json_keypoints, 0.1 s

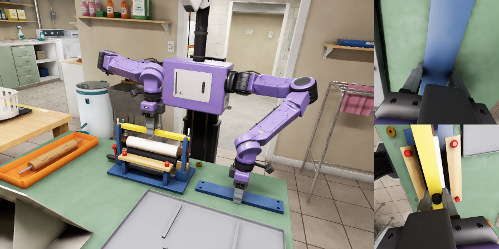R 486 -22 202, 0 0 -100, 100 6 0, 25. L 478 340 12, 0 0 -100, -100 -6 0, 56. Base. Camera 1193 381 586, -86 -32 -40, -37 93 6
{"right": {"points": [485.9, -21.4, 322.1, 463.3, -22.9, 202.1, 508.2, -20.2, 202.0]}, "left": {"points": [477.9, 339.8, 132.0, 440.1, 337.7, 12.0, 515.6, 342.0, 12.0]}, "base": [0.0, 0.0, 0.000]}

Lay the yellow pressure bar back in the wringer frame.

{"right": {"points": [485.9, -21.2, 315.9, 467.8, -22.6, 195.9, 503.8, -20.3, 195.8]}, "left": {"points": [478.1, 339.6, 131.9, 445.2, 337.9, 11.9, 511.1, 341.6, 12.0]}}
